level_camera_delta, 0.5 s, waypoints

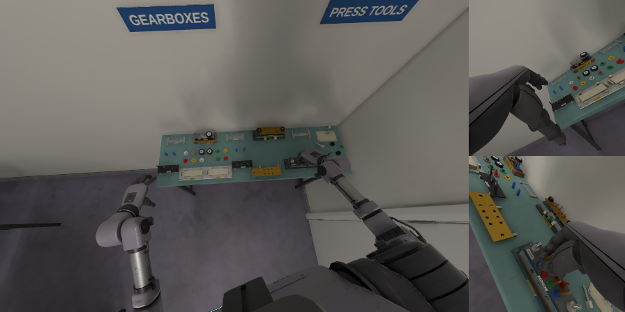R 375 849 295, -2 100 3, -56 -4 83, 3, tips 15 38 124, 21 56 125, 5 55 125, -12 43 56, -28 40 51. L -354 701 107, 1 97 23, 10 23 -97, 96, tips 15 12 123, 26 -105 124, 5 -106 125, -16 -106 122, -40 -102 103. Base. Camera 933, 0 93 36, 100 0 0

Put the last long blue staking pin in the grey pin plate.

R503506500507500513497t501512496i500495498m500494497r500500500l500500500 L500500500500500500500 B500500500
